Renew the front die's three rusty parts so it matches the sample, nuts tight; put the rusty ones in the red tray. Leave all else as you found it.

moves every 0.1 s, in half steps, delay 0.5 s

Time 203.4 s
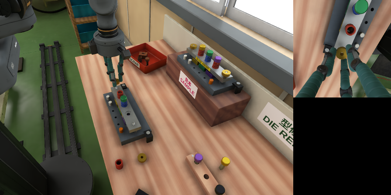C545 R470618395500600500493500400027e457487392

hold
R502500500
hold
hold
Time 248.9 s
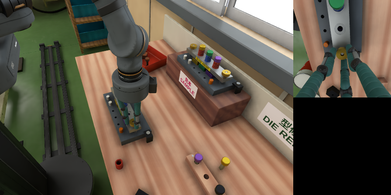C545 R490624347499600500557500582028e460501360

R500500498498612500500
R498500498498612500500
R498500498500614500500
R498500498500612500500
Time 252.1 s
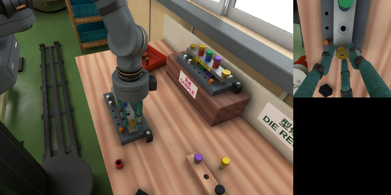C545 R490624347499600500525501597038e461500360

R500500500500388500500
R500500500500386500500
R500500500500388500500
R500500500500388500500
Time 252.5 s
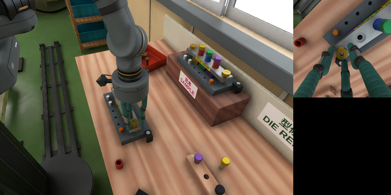C545 R490624347500600500445500584038e463499358

R500500500500398500500
R500500500500414500484
R500500500500444500500
R500500500500476500500
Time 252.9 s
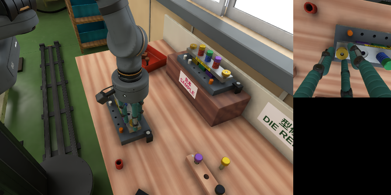C545 R490624347500600500401500516038e464498358

hold
R500500500500508500500
R500500500500540500500
R500500500500574500500e492508506
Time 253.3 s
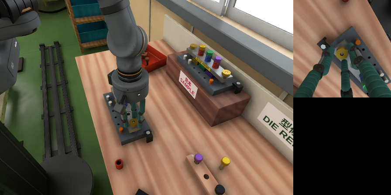C545 R490624347500600500414500449036e466497356

R500500500500596500500
R500500500500606500500
R500500500500612500500
R500500500500612500500
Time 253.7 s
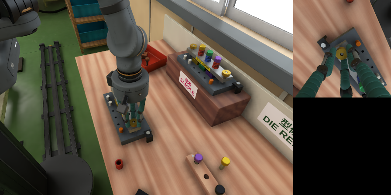C545 R490624347500600500414500449028e467497356

R500500500500614500500
R500500498500614500500
R500500498500612500500e488506506
R500500498500614500500
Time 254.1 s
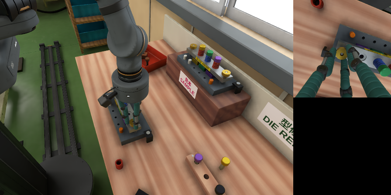C545 R490624347499600500402499519028e465498357

R500500498500612500500
R500500498500612500500
R498500498500614500500
R498500498500614500500
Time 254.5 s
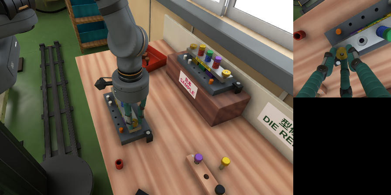C545 R490624348499600500448499586028e464499358

R498500500498612500500
R498500500500612500500
R498500500500612500500e490510506
R498500500500614500500
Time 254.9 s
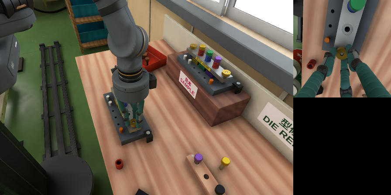C545 R490624347499600500529500596028e462500359

R498500500500614500500
R498500500500612500500
R498500500500612500500
R498500500500614500500
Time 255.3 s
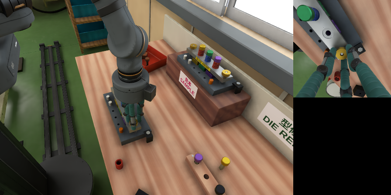C545 R490624347500600500591500543028e461501360

R498500500500612500500
R498500500500612500500
R500500500500604500500e492508506
R500500502500588500500
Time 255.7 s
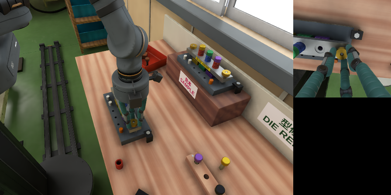C545 R490624347500600500592500461028e459503361

R500500502500554500500
hold
hold
hold
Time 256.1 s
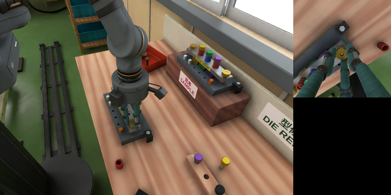C545 R490624347500600500526500403028e457504362

R500500500500498500510
R500500500500492500500
R500500500500462500500
R500500500500430500500
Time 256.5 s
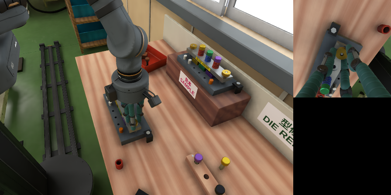C545 R490624347500600500502500400028e457504362

R500500500500406500500
R500500500500392500500
R500500500500388500500
R500500500500388500500
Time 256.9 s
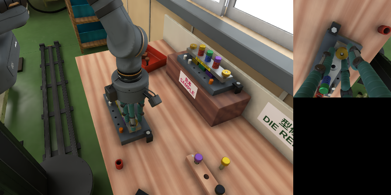C545 R490624347500600500508500400038e457504362

R500500500500388500500
R500500500500386500500
R500500500500388500500e504502498
R500500500500388500500
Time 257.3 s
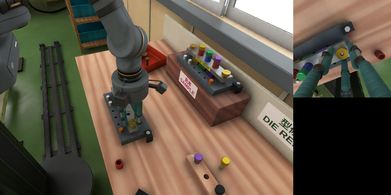C545 R490624347500600500571500430038e458503362

R500500500500386500500
R500500498500386500500
R500500500500388502500
R500500500500388502500
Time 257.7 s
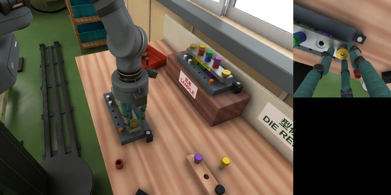C545 R490624347500600500600500505038e459502361

R500500500500388500500
R500500500500388500500
R500500500500388500500
R500500500500388500500
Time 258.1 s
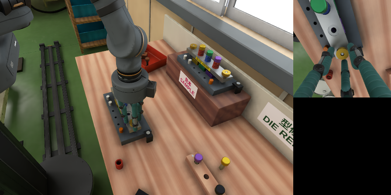C545 R490624347500600500563500578038e460501360

R500500500500386502500e504496498
R500500500500388502500
R500500500502388500500
R502500500502388500500
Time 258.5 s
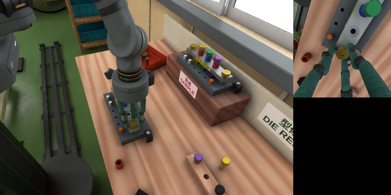C545 R490624347500600500485500599038e462500359

R500500500500386500500
R500500500500388500500
R500500500500400500500
R500500500500414500484
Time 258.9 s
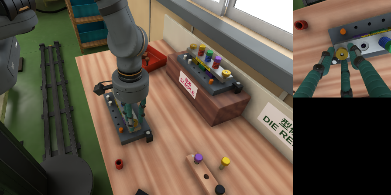C545 R490624347500600500416500554038e464499358

R500500500500444500500
R500500500500476500500
hold
R500500500500508500500
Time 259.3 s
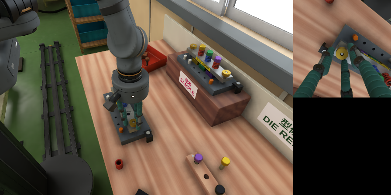C545 R490624347500600500405500468038e466497356

R500500500500540500500
R500500498500574500500e488510508
R500500498500596500500
R500500500500606500500
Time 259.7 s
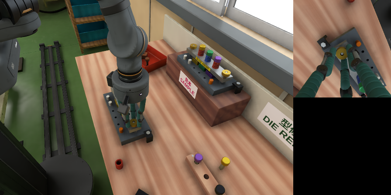C545 R490624347500600500417500444028e467497356

R498500500500612500500
R498500500500614500500
R498500500500614500500
R498500500500612500500
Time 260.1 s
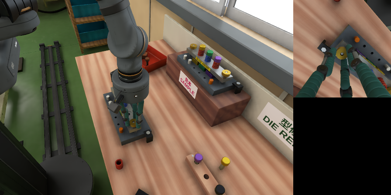C545 R490624347499600500402500479028e466498357

R498500500500614500500
R498500500500614500500
R498500500500612500500
R498500500500614500500
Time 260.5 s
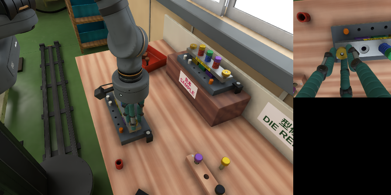C545 R490624347500600500424500565028e464499358

R498500500500614500500e490510506
R498500500500612500500
R498500502500612500500
R500500502500614500500
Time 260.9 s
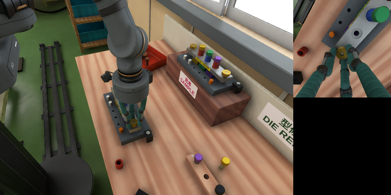C545 R490624347500600500488500599028e463500359

R500500502500612500500
R500500500500614500500
R500500500500614500500
R500500500500614500500
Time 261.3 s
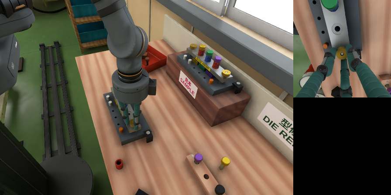C545 R490624347500600500565500576028e461501360

R500500500500612500500e490508506
R500500500500614500500
R500500500500614500500
R500500500500610500500
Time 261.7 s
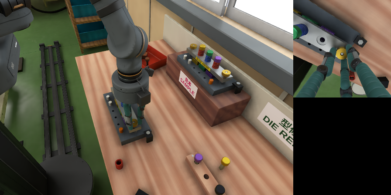C545 R490624347499600500600501502028e460502361

R500500500500604500500
R500500500500588500500
R500500500500554500500
R500500500500520500500
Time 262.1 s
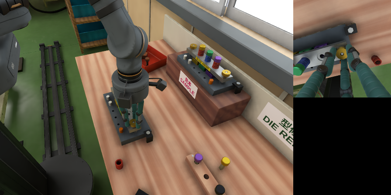C545 R490624347499600500568501427028e458504361

hold
hold
R500500498500498500510
R500500498500490500500
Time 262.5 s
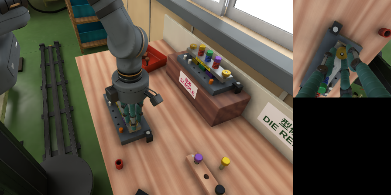C545 R490624347499600500506500400028e457504362

R500500500500462500500
R500500502500432500500
R500500500500406500500
R502500500500392500500
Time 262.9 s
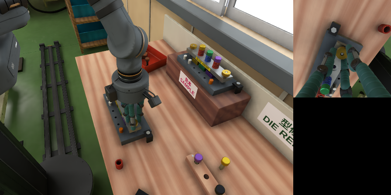C545 R490624347499600500502500400028e457504362

R500500500500388500500e502500500
R500500500500388500500
R500500500500388500500
R500500500500386500500
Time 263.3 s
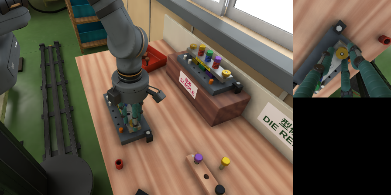C545 R490624347499600500537500407038e458504362

R500500500500388500500
R500500500500388500500
R500500500500386500500
R500500500500388502500
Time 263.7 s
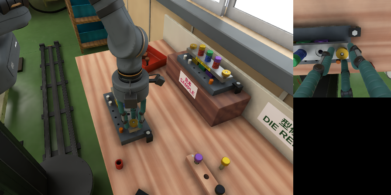C545 R490624347499600500597501475038e459503361

R500500500500388502500
R500500500502388500500e504500494
R500500500502388500500
R498500500500388500500
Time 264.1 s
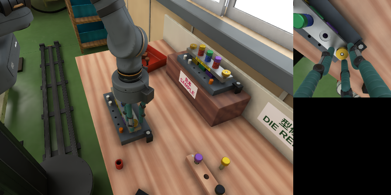C545 R490624347500600500589500546038e460502361

R500500500500386500500
R502502500500386500500
R500500498500386500500
R500500500500386500500
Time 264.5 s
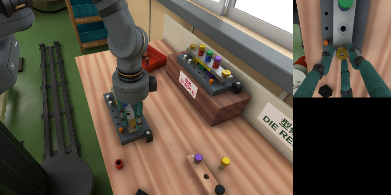C545 R490625347500600500526500596038e461501360

R500500500500386502500
R500500500500388502500
R500500500500388500500
R500500500500390500500e504498498
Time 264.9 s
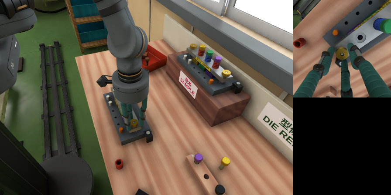C545 R490625347500600500437500578038e463499358

R500500500500400500500
R500500500500414500481
R500500500500444500500
R500500500500474500500
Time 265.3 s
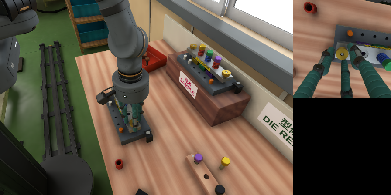C545 R490625347499600500401499515038e465499357

R500500500500494500500
R498500500500510500500
R498500500500542500500
R498500500500574500500
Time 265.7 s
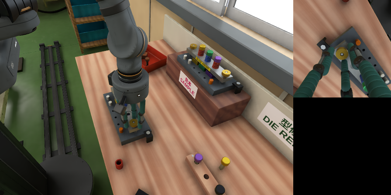C545 R490625347500600500414500449036e466498357

R498500500500596500500
R498500500500606500500
R498500500500612500500
R500500502500614500500
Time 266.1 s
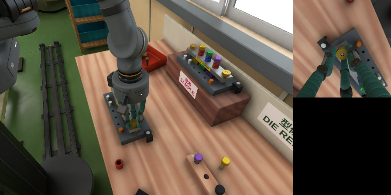C545 R490625347500600500414500449028e466498356

R500500502500612500500
R500500502500614500500e486508510
R500500500500614500500
R500500500500614500500
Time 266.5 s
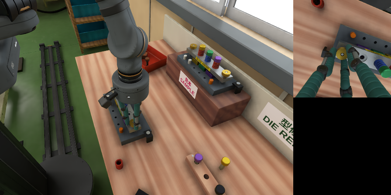C545 R490625347499600500402500519027e465498357

R500500500500612500500
R500500500500612500500
R500500500500614500500
R500500500500612500500
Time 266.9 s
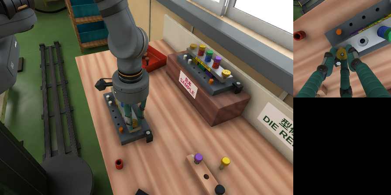C545 R490625347499600500449500586027e463500359

R500500500498614500500
R500500500498612500500
R500500500500612500500
R500500500500612498500
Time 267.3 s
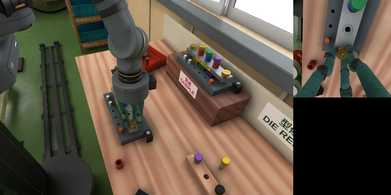C545 R490625347499600500529500596027e462501359

R500500498500612498500
R500500498500614500500e486508506
R500500498498614500500
R500500498498614500500
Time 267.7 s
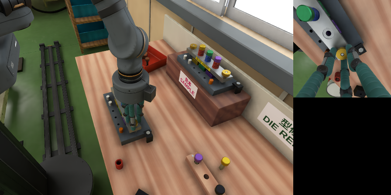C545 R490625347499600500591501543027e461502360

R500500498500614500500
R498500498500614500500
R498500500500610500500
R498500500500596500500
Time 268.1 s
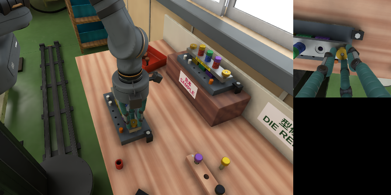C545 R490625348499600500592501462027e459503361

R498500502500562500500
hold
R500500500500512500500
hold
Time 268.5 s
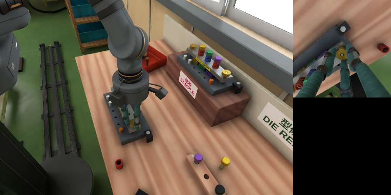C545 R491625347500600500538500407028e458504362

R500500500500504500517
R500498500500502500500
hold
hold
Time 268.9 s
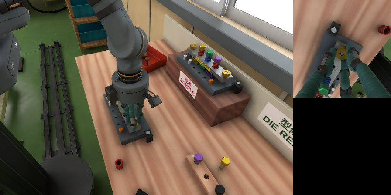C545 R490625347499600500504500400027e457505362

hold
hold
hold
hold
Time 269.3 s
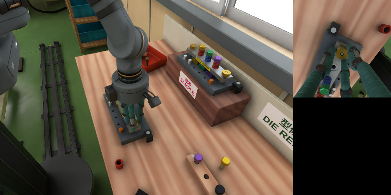C545 R490625347500600500502500400036e457505362

R500486500
R500470496500494500497
R494460484500470500500
R488462470500442500500
R486478456500420500500
R485498450500408502500
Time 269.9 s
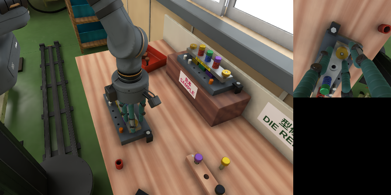C545 R490624347500600500502500400045e457504362

R483510448500402502500
R483514450500402500500
R483516450498402500500
R483518448498404500500
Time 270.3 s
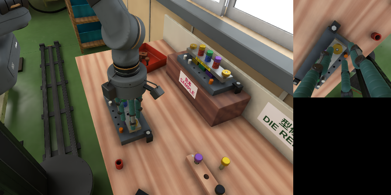C545 R489617343500600500531500405042e454499361

R483522448500402500500e498516462
R483526450500404500500
R484530454498412500500
R486534460498424500500
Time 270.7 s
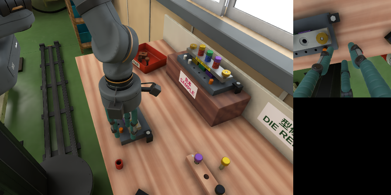C545 R485619332500600500586500448042e454498353

R492530476500450500500
R496524490500478500500
R498514498
hold
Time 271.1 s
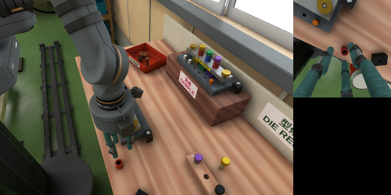C545 R481624321500600500599500516042e454501344

hold
R502514500
R504530500
R504534500
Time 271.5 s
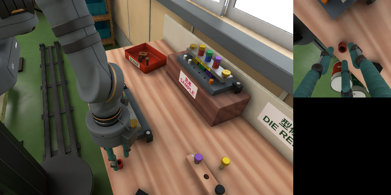C545 R480630317500600500589500545042e456506338

R502530500
R500522500
R498514500500500500477
R500506500
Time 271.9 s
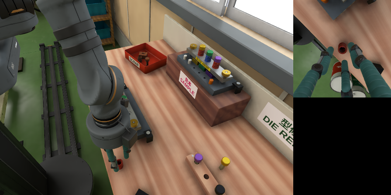C545 R480633317500600500589500545042e457509337

R500504500
hold
hold
hold
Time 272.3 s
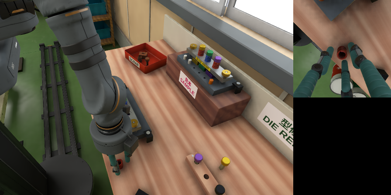C545 R480638317500600500589500545042e458512336

hold
R500500500500500500495
hold
hold
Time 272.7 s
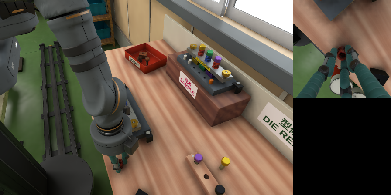C545 R480638317500600500589500545023e458513336

R500486504500496500500
R502470510500486500500
R504454532500458500500
R505446554500430502500
R507446568500412502500
R507452572500404502500
R509456574500402502500
